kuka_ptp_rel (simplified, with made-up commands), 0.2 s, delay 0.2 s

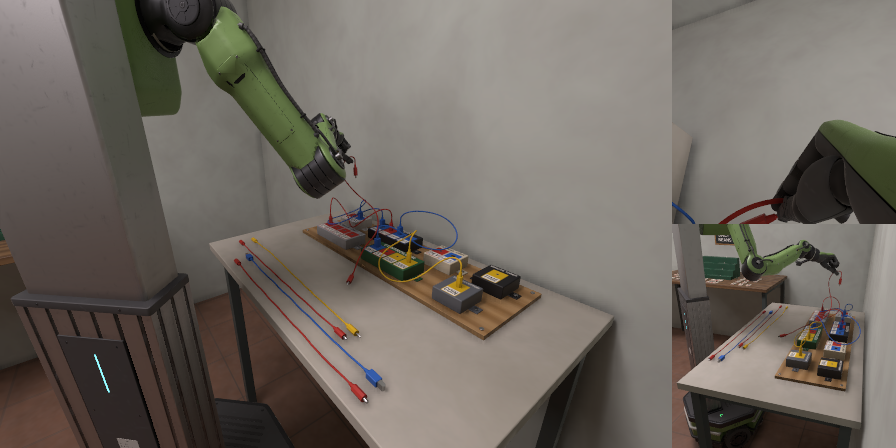R joints -2 35 114 -50 -3, 540 -375 1075, 43 -54 -73, 90 30 31, 0, tips 8 45 124, 17 48 125, 6 45 63, -10 43 56. Torso joints 867. Base. Camera -542 -494 1258, 92 14 -36, 14 -99 -2

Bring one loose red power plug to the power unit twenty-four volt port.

PTP_REL {A1 4.11, A2 -8.29, A3 -1.29, A4 -8.36, A5 -10.83}
